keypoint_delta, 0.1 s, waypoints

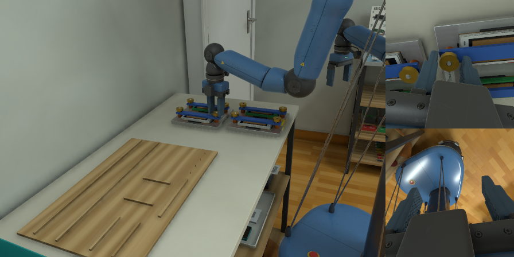R 607 486 1398, 0 100 0, 87 0 50, 94. L 60 507 1181, 0 100 0, -73 0 68, 36. Base. Camera 567, -3 44 90, 100 6 0

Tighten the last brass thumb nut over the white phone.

R500501500 L500499499480500464519501538 B500500500
